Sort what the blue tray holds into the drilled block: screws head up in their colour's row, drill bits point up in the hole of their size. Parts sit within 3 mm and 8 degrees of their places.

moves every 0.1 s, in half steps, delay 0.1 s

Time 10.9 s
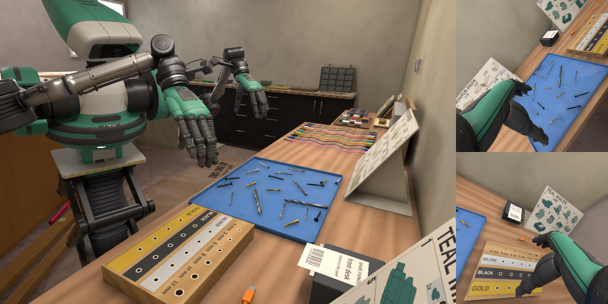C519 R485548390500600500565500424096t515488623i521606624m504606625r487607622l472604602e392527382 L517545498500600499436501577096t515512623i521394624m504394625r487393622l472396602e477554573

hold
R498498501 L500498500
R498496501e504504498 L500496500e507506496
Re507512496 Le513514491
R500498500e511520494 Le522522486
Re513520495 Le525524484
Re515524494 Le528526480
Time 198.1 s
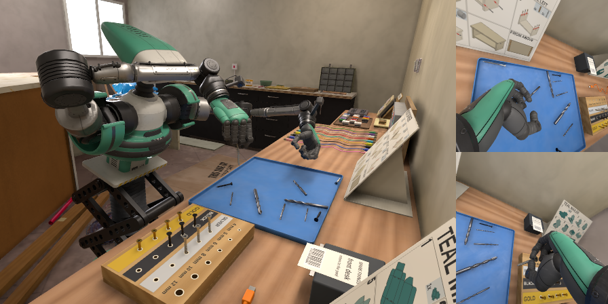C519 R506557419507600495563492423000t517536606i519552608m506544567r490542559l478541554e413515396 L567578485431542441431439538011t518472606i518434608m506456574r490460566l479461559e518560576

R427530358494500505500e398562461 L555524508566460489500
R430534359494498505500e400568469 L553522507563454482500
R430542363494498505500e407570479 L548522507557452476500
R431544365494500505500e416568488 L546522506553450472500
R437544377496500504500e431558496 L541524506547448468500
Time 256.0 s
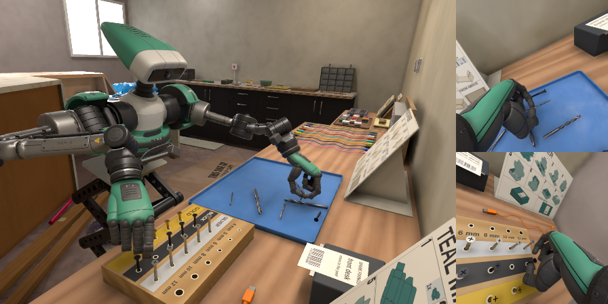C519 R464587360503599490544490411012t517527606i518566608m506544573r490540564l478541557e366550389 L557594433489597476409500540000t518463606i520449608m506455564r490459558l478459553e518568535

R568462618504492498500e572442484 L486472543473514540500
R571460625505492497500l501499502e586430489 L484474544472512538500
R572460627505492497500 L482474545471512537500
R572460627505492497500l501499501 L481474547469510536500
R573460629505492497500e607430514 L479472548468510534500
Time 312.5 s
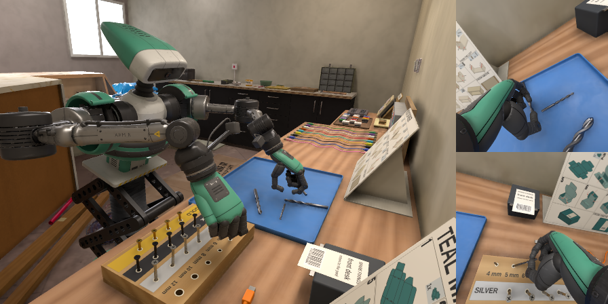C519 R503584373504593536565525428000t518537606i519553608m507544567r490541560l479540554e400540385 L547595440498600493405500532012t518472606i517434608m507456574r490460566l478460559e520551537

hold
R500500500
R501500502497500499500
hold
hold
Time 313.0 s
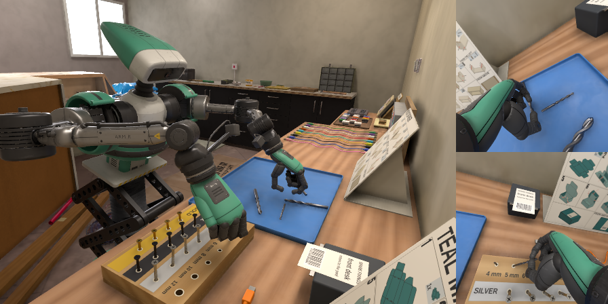C519 R503584373504593536565524428000t518537606i519553608m507544567r490541560l479540554e400541385 L547595440498600493405500532012t518472606i517434608m507456574r490460566l478460559e520551537

R500498504494500501500 L496502493t500497500i500503500
R500494509486500503500 L493506486t500498500i500502499
R502492517475500504500 L488514475t500496499i501504498m500500497r500500497l501500498
R504490522467500505500 L484522468t500501500i500501500m499500500r500499500l501500501e491502469
R505490529460500504500 L484528463t500499499i500502499r500499500l501500500
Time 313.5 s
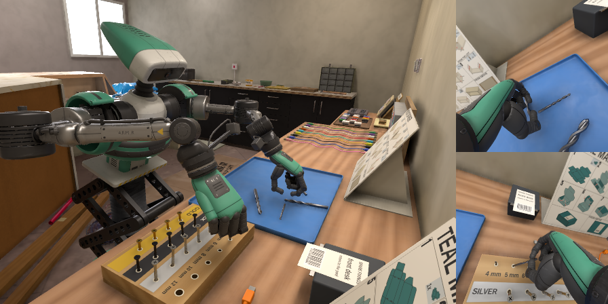C519 R503584374503596526565518426000t518537606i519553608m507544567r490541560l479540554e400540385 L546597437498600493405500532008t518470606i518437607m507456573r490460565l478460559e520552535

R504492531456500506500 L486532467t500500501i500499501r500500502l500500501
R504498530459500507500e518482505 L490532476t500499500i500501500m500500501r500500501
R504500527465500506500e524480508 L494532487t500500501i500499501
R503502519475500504500 L498524496499500498500
R503502514485500501500 L497518499
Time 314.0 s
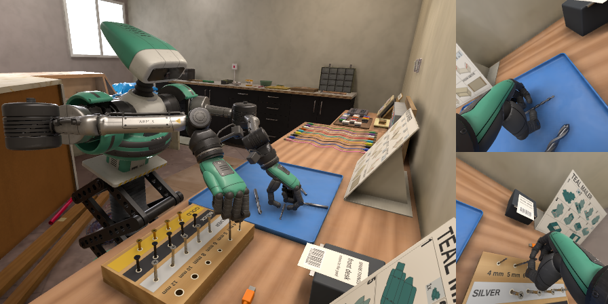C519 R504583380499600493565495424000t518537606i519553608m507544567r490541560l479540554e404535386 L544604430497600493405500532007t518469606i518437608m506456574r490460566l478461559e517554528

R499502507494500501500
hold
hold
R502500499500500500500
hold
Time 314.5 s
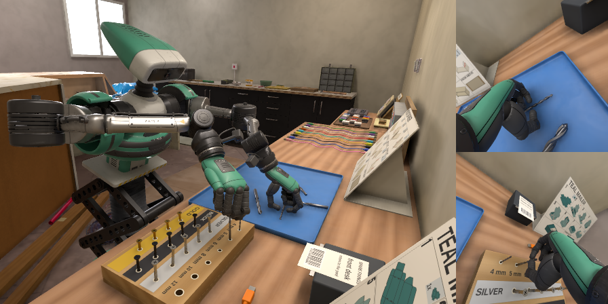C519 R504583381498599486565490424000t518537606i519553608m507544567r490541560l479540554e405535386 L543606430498600493405501532007t517469606i518437607m506456574r490460566l478461559e517555528

R500502500i500498499m500499501l500500501 Lt500495500i500505500
R499508498
R499516498
R500522500 Li500504501
R500522500 Li500504501
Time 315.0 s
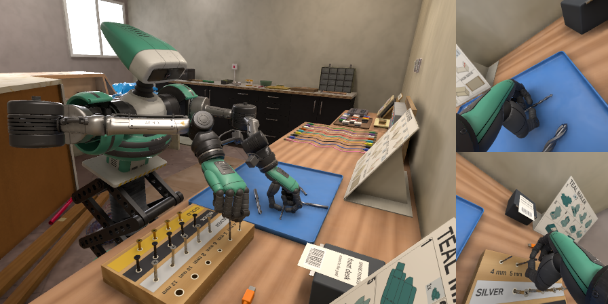C519 R504584381498599486565490424000t518537606i519553608m507543568r490541561l478540555e405535386 L543606430498600493405501532001t517464606i518441607m506456574r490460566l478461559e517555528

R500520500 Li500504501
R499514498 Lt500498500i500504500
Lt500497500i500504500
R499504498 Li500504500
Lt500501500i500501500
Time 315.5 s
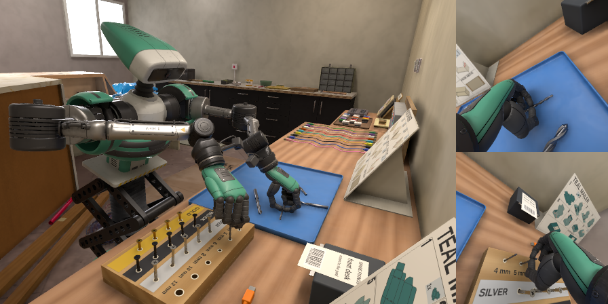C519 R504588381498599486565490424000t518537606i519553608m507543568r490541561l478540555e405537386 L543606430498600493405501532000t517463606i519446607m506456574r490460566l478461559e517555528

Rt501504498i501497498m500501499r500501499l501500499 Lt501499498i501503498m500500498r500500497l501500498
Rt500503499i500497499 Lt501498498m500500497
Rt500501500i500499500m500500499r500500499l500500499 L498500501t501497499m500500497r500500497l501500497
Rt500499500i500501500m500499501r500499501l500500501 L497492499m500500497r500500497
R499502498t500498500 L499482498t500497499m500500497r500500497l500500498
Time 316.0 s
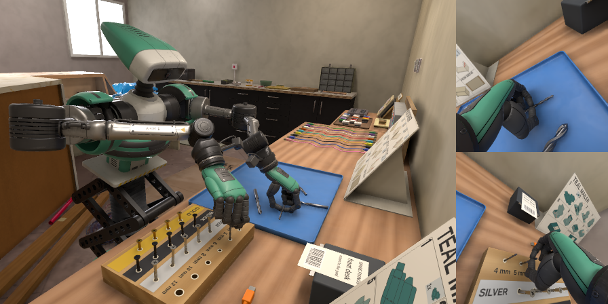C519 R504588381498599486565490424000t518537606i519553608m507544567r490542560l479540554e406537386 L543606430498600493405501532000t518463605i519446607m506456571r490460564l479460557e517555528

R499498498t500497500i500503500l500500501 L499474498i500503499m500500497r500500497l500500498
R499490498t500497500 L499470503499502503500
R500482500t500494500i499507500m500500501 L499468507497504508500m500500497r500499497l500499498
R500476504t499491502i498511500m500500503r500500502l500500502 L502468517494508519500
R501474511t499493502m500500504r500500503l501499503 L503470528488514530500
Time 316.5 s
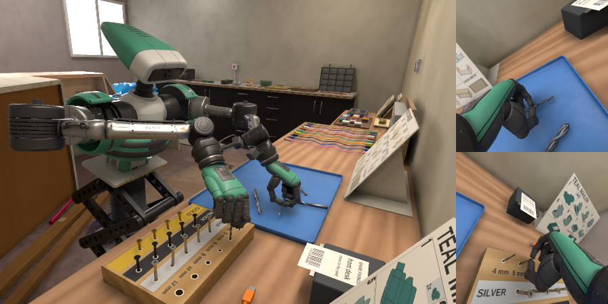C519 R504587381498599486565490424001t518533606i519557608m507543568r490541561l478540555e405536386 L543600430496600492406499533000t518462606i519446608m506456567r490460560l479460554e518554529

R506470526502500499500t500498500m500500504 L502470539478520542500t500497499i501504498m500499498r500499499l500499499e520510571
R512468546503500496500r500500502l501499502e515480508 L499466547471522550500
R519462578504500496500t500501499m499500502r500500502l500500502e531472513 L499464556465522555500
R524458606506502495500e546466520 L496462560459522556500
R529452631508502494500l500500501e561462528 L495460563453520554500
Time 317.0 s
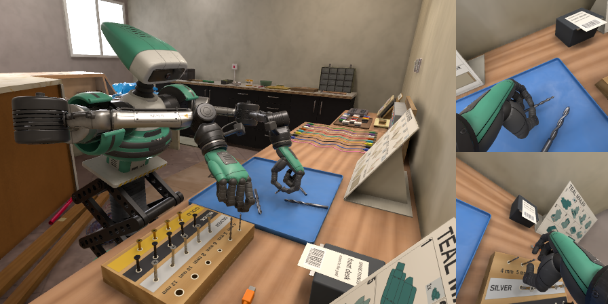C519 R506580390500599487564490424011t518528606i517566608m507543573r490541565l479539559e408533387 L542592439460589478417475550000t518462606i519447608m506455564r490458558l478459552e522557545

R532450641508502494500 L494460565448516553500
R534446644508502494500 L494456570443510546500
R532448645510502493500e577462551 L492456573440502541500
R533448647510502493500e575458561 L488454575441494534500
R532446645510500493500e575460570 L486452574442488527500
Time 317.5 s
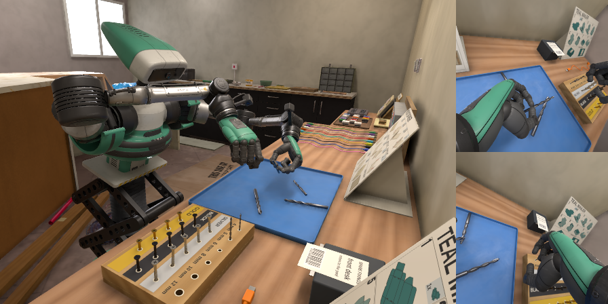C519 R514567424505600494562492422012t517528606i517566608m506543574r490541566l479539560e425523397 L539580455427550453436473572000t518462606i519447608m506455564r490458558l478459552e518570568

R532448640510500493500e572468574 L485454572446480518500
R529452631510502493500e564472575 L485456568452476511500
R523462609508502494500e553478570 L485464555462478505500
R519470582e537484556 L486472540474482502500
R512482547503500496500 L492482524484488499500
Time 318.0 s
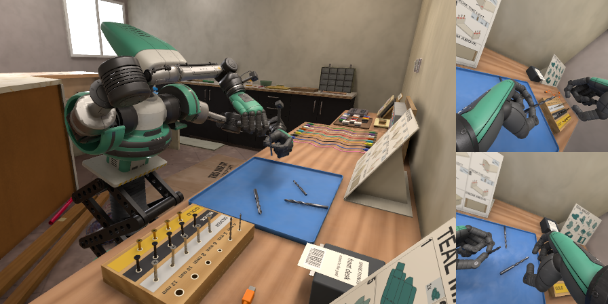C519 R522555458511599501561494421012t517528606i517566608m506543574r490541566l479539560e442515415 L536567471432515428427495568000t518462606i519447608m506455564r490458558l478459552e506577592

R506490521 L495490512491494500500
R501498506
hold
L500500500500500500500
hold
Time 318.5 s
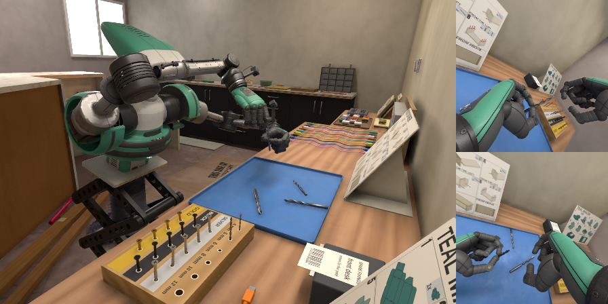C519 R524553465512599502561494421012t517528606i517566608m506543574r490541566l479539560e445514420 L535565474436509423423500564000t518462606i519447608m506455564r490458558l478459552e502577597

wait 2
R505502506
R513504513501500502500
R522508522
R529512528499500503500
R533516530
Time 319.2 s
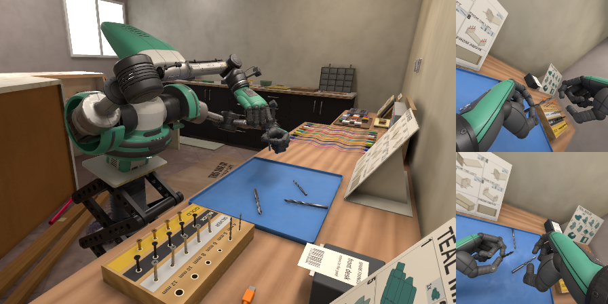C519 R526554467512599503561495421012t517528606i517566608m506543574r490541566l479539560e447514422 L535565474437509423423500564000t518462606i519447608m506455564r490458558l478459552e502577597

R535514530499498503500
R530512525
R525510519500500500500
R513508509
R504504504
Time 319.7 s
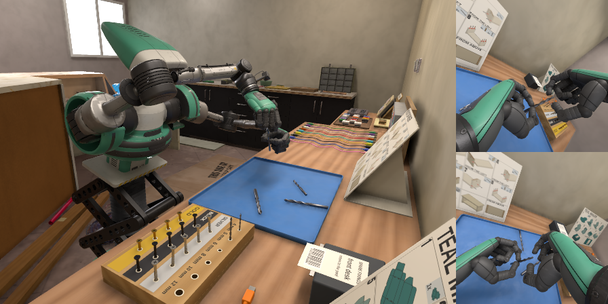C519 R534557474509600502561496421012t517528606i517566608m506543574r490541566l479539560e454517431 L535565474437509423423500564000t518462606i519447608m506455564r490458558l478459552e502577597

hold
hold
hold
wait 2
Rt501505500i501494499
R500500500
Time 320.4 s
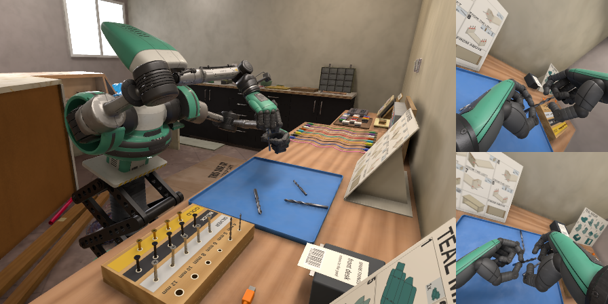C519 R534558474510599502561496421011t517528606i517566608m506543574r490541566l479539560e454517431 L535565474437509423423500564000t518462606i519447608m506455564r490458558l478459552e502577597

Rt500504500
Ri500495500
Ri500495500
Rt500501500
Rt500503500i501495500
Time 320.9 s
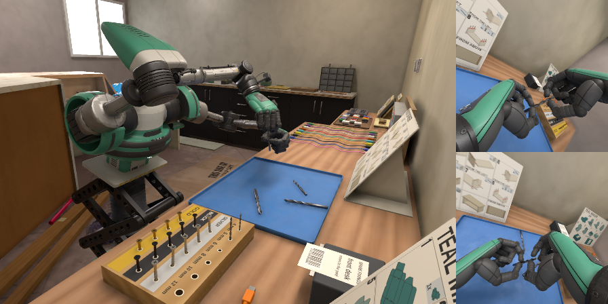C519 R534558474510599502561496421002t517533606i518558608m506543574r490541566l479539560e454518431 L535565474437509423423500564000t518462606i519447608m506455564r490458558l478459552e502577597

R499500498t500504500i501495500
Rt500504500i501495500
Rt500503500i500496500
Rt500500499i500498499l500500499
Rt500501498i500498498m500500497r500500497l500500497
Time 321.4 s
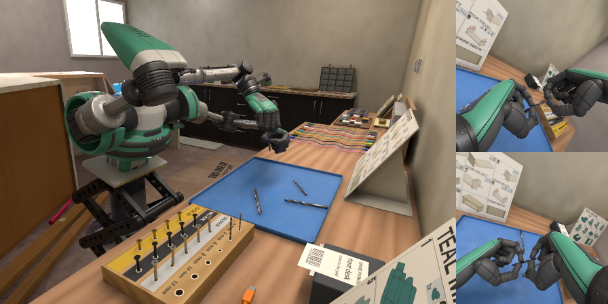C519 R534558474510599502561496421000t517536607i519553609m506543574r490541566l479539560e454518431 L535565474437509423423500564000t517462606i519447608m506455564r490458558l478459552e502577597

hold
Rt501504498i501496498m501500497
Rm500500497r500500497l501501498
Rm500500497l501501498 Lt500499500i500502499
Rm500500497r499500497l501501498 Lt501500500i500501500
Rm500501498r499501498l500501498 Lt500501500i500499500
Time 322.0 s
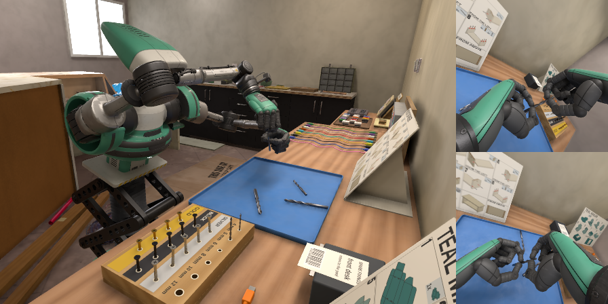C519 R534558474510599502561496421000t518536606i520553608m506543569r491541561l479540556e454518431 L535565474437509423423500564000t517462606i519447608m506455564r490458558l478459552e502577597

Lt500502500i500498500
Lt500503500i500497500
Lt500503500i500496500
Lt500508500i499490500m500501504r500500502l500500502
Lt499508501i498490500m500501507l500500503
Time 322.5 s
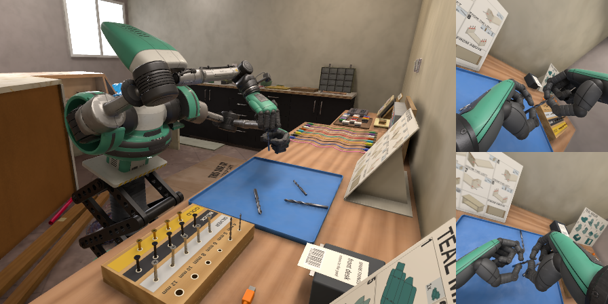C519 R534558474510599502561496421000t518536606i520552608m506544567r490541559l479541554e454518431 L535565474437509423423500564001t518466606i519444608m506455564r490458558l478459552e502577597

Lt500506501m500501507r500501506l501502505
Lt500502500m500500506l500501503
Lr500501505
Li500499500r500500502l500500502
R497498499e496492502 L502498504m500500501r500500502
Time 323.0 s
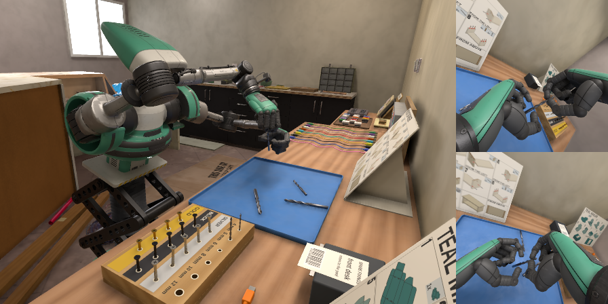C519 R534558474510599502561496421000t518536606i520552608m506544567r490541559l479541554e454518431 L535565474437509423423500564013t517473606i517434608m506456573r490460564l478460557e502577597

R496498496 L507498510l501501502
R491496491 L512498516
R488496486 L514498520
R486490476 L519498520502502499500
R481482462503500501500 L521500521505504497500
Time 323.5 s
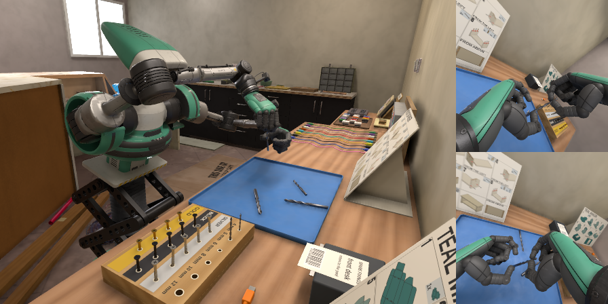C519 R533558472510599502561496421000t518536606i520552608m506544567r490541559l479541554e453516429 L537565477437509423423500564013t518473606i517433608m506457574r490460566l479461559e501577598

R476470438504502500500 L523506515512508496500
R470458412509502500500 L522514509522512496500
R464450386512504501500e433494419 L524522504533518495500
R456448366512504501500e419498413 L529526499543518492500
R450452355512504501500e413506416 L530530496550516488500
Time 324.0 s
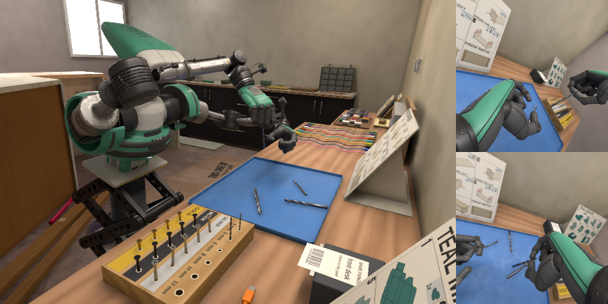C519 R527550455510599507560500420000t518536606i520552608m506544567r490541559l479541554e443516415 L543568480431521431428493569013t518473606i517433608m506457574r490460566l479461559e505575594

R450462351513504503500e413520420 L528530497555510486500
R449480349514504502500e415530428 L526532498557504485500
R450498346514506502500e414538435 L526530498556496483500
R449518347513506500500e418546443 L526530498556490481500
R450536351512504501500e422550452 L523526497554484478500
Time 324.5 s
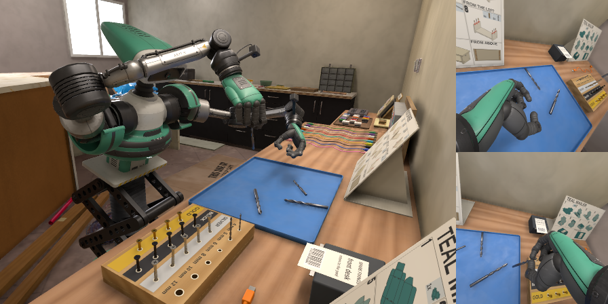C519 R515543419510598519557510418000t518536606i520552608m506544567r490541559l479541554e421521396 L550577481431555454431469565013t518473606i517433608m506457574r490460566l479461559e514567583

R450552355512504501500e424552460 L521526498551480477500
R453568360512504501500e430552468 L520526499547476474500
R456578366512504501500e438552475 L518528500544474471500
R456582372510504502500e446546482 L517526498540470469500
R460580384510504502500e458540487 L515528499537468466500
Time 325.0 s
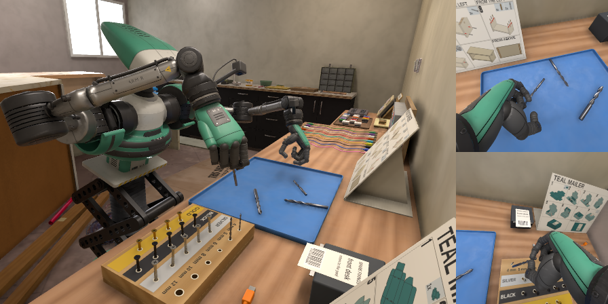C519 R503556383510595529554519418000t518536606i520552608m506544567r490541559l479541554e403534386 L556585481452583473415462535013t518473606i517433608m506457574r490460566l479461559e518560575

R467570402507504501500e470532493 L517524498531464464500
R476560429506504499500e479524495 L515526499527464464500
R485542456 L513522498522464464500
R492532479 L509520500520470468500
R497524495 L506516499513476473500
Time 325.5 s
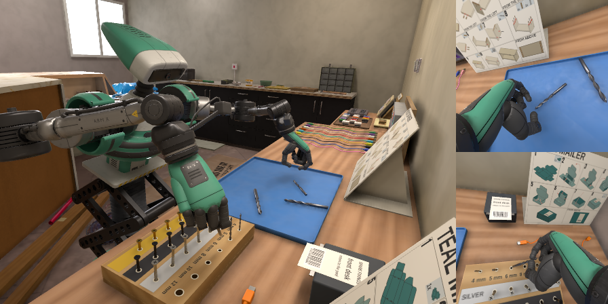C519 R496573361511593535552525418000t518536606i520552608m506544567r490541559l479541554e396541384 L562592481485598487401485499013t518473606i517433608m506457574r490460566l479461559e520558569

R500518500 L504512500508482480500
R501512502 L503508501504490489500
R500508500 L503502501502496495500
hold
hold
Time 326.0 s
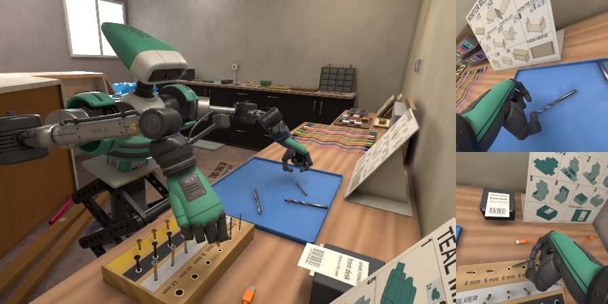C519 R496577360511593535552525418000t518536606i520552608m506544567r490541559l479541554e395543384 L564595481501600493401500485013t518473606i517433608m506457574r490460566l479461559e521559565

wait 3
R500500504
R500502509
R501504511
R502506513
R501508511
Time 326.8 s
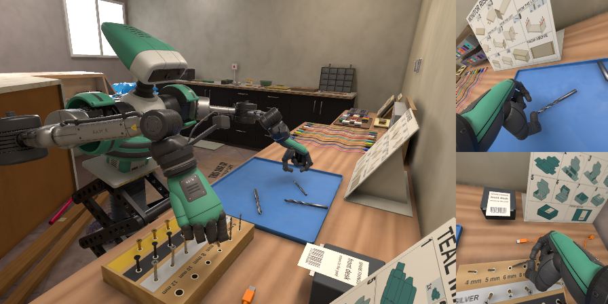C519 R496578362511593535552525418000t518536606i520552608m506544567r490541559l479541554e395543384 L564595481501600493401500485013t518473606i517433608m506457574r490460566l479461559e521559565

R500508509
hold
hold
R500500500
hold
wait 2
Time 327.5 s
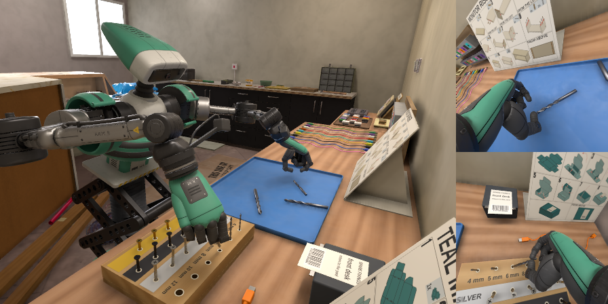C519 R496580363511593535552525418000t518536606i520552608m506544567r490541559l479541554e395543384 L564595481501600493401500485013t518473606i517433608m506457574r490460566l479461559e521559565

R500502500
R501504502
R500508500
R500508500
R498508501
R498506501
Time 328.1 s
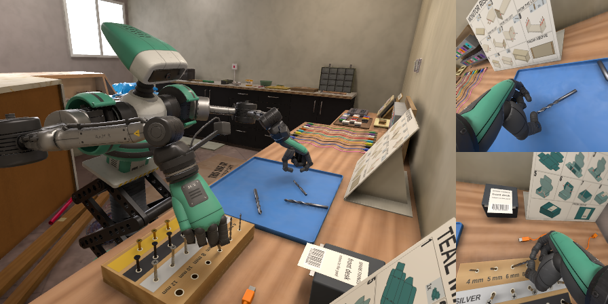C519 R496581363511593535552525418000t518536606i520552608m506544567r490541559l479541554e395544384 L564595481501600493401500485013t518473606i517433608m506457574r490460566l479461559e521559565

R498504501
R500504500
hold
R500502500498500501500
hold
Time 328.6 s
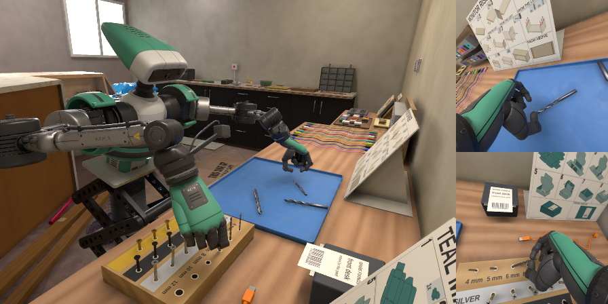C519 R496583363511593535552525418000t518536606i520552608m506544567r490541559l479541554e394544384 L564595481501600493401500485013t518473606i517433608m506457574r490460566l479461559e521559565

hold
hold
R501498506495500503500 L500502491t500499500i500501500
R503496510487500504500 L503508479t500497499i501504498m500500499r500500498l500500499
R506492517475500508500 L504516462t500499500i500501500m500500501r499500500l500500501
R506490521467500510500 L506522454t500497499i500503499m500500499r500500499l500500499e504502453
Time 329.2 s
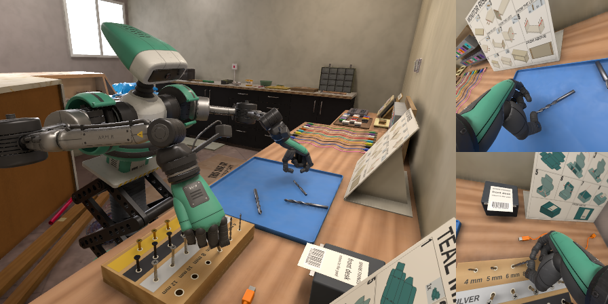C519 R496583364509595530551522417000t518536606i520552608m506544567r490541559l479541554e395544384 L564596479501600493401500485011t518472606i517434608m506457574r490460566l479461559e521559563

R510490529463500512500 L506528450t500500501i500501501m500500501r500500501l500500501e502504450
R511492530462500512500 L506532454t500499500i500502500e499506453
R511496530463500512500 L504534467t500497499i500503499m500500498r500500498l500500498
R509500527467500510500 L502530481t500499500i500501500m500500501r500500501l501500500
R505502520475500508500 L499524494i500499500m500500501r500500501
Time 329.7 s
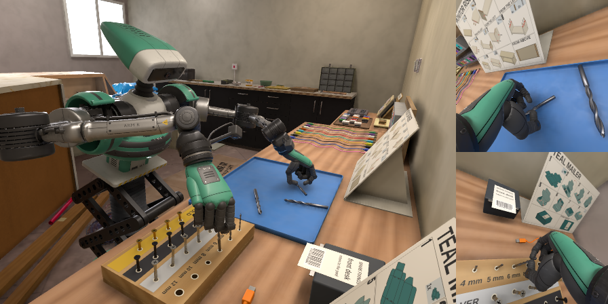C519 R498581369500600500550500413000t518536606i520552608m506544567r490541559l479541554e400540385 L565603468501600493401500485008t518470606i518437607m506457574r490460566l479461559e521560552

R502502513485500505500 L499516498t500502501l500500501
L500508500i500499500
R501502502
Li500499501
hold
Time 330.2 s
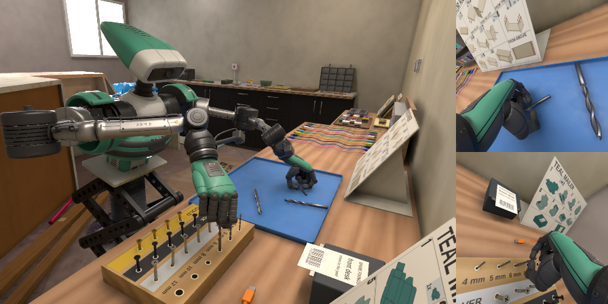C519 R499581372497599488550491414000t518536606i520552608m506544567r490541559l479541554e403540385 L565606467501600493401500485007t517469606i518437607m506457574r490460566l479461559e521562551

hold
R500504500t501504499i500495497m500500498r500501499l500500499 Lt500496501i500504501
R500510500r500501498
R500520500t501505499i501495497m500500497l500500498
R500524500m500501498r500501498l500501498 Li500504500
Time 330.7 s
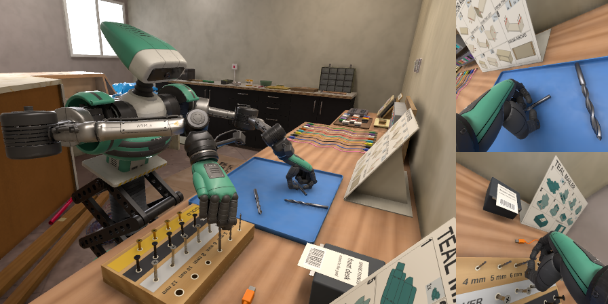C519 R499582372497599488550492414000t518536606i519552608m506544566r490542558l478541553e403540385 L565606467501600493401500485004t517467606i518439607m506457575r490460566l478461559e521562551

R500522500 Lt500498500i500504500
R500516500 Li500504500
Lt500498501i500504501
Lt500498501i500504501
Lt500501500i500499500
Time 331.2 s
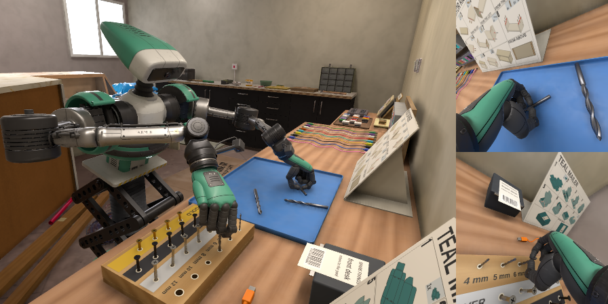C519 R499586372497599488550491414000t518536607i520552608m506545564r490543556l478542551e402542385 L565606467502600492401500485000t517464606i519444607m506457575r490460566l478461559e521562551

Lt500499498i500501498m500500498r500500498l500500499
Lt501498498i501502498m500500497r500500497l501500497
Rt500502499i500497498 L498502501
Rt500500501i500499500 L498496501m500500497r500500497
Rt500499500i500501500 L500488500m500500497r500500497l500500498
